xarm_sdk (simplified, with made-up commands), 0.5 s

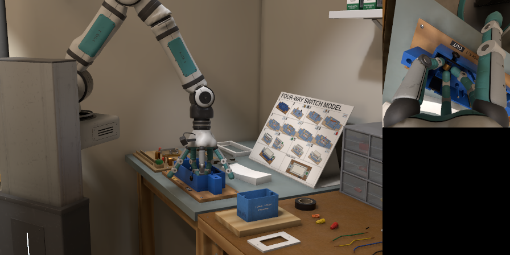R 237 -382 44, -14 -8 -99, 85 50 -16, 20, tips 0 -19 147, 101 -33 139, 11 15 146, -10 13 146, -94 -30 144. Base. Camera -1103 -1153 521, 84 51 -20, 52 -86 -1
arm.set_servo_cartesian([236.6, -381.6, 43.5, -170.9, -0.2, 120.5])
arm.set_gripper_position(106)
arm.move_thumb(0.0, -18.7, 146.8)
arm.move_index(101.2, -33.4, 139.0)
arm.move_middle(10.6, 15.2, 146.4)
arm.move_ring(-9.6, 13.2, 145.9)
arm.move_little(-93.8, -30.0, 143.5)
base.move(0.0, 0.0, 0.0)

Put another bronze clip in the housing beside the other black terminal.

arm.set_servo_cartesian([269.2, -336.3, 91.8, -171.9, -0.6, 109.0])
arm.set_gripper_position(116)
arm.move_thumb(0.0, -18.8, 146.8)
arm.move_index(112.4, -36.3, 130.1)
arm.move_middle(10.1, 14.9, 146.4)
arm.move_ring(-11.2, 15.3, 146.1)
arm.move_little(-112.2, -36.6, 129.7)
base.move(-0.1, -0.1, 0.0)
